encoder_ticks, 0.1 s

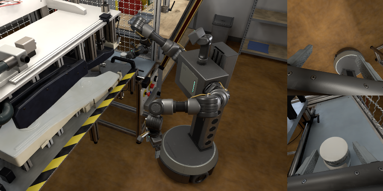R joints 130 24 116 135 64 -56 146, 403 -637 899, 65 -59 -49, -67 -74 0, 86. L joints 128 36 -132 86 -76 31 132, 564 386 931, 0 0 -100, 0 -100 0, 110. Torso joints 570. Camera 939 1126 2010, -30 -70 -65, -93 37 3
3528,2322,3372,3587,2771,1413,3715,86,3509,2462,549,3023,1184,2403,3549,110,570

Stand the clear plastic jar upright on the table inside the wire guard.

3599,2260,3291,3628,2770,1490,3729,108,3509,2462,550,3023,1184,2403,3549,110,570
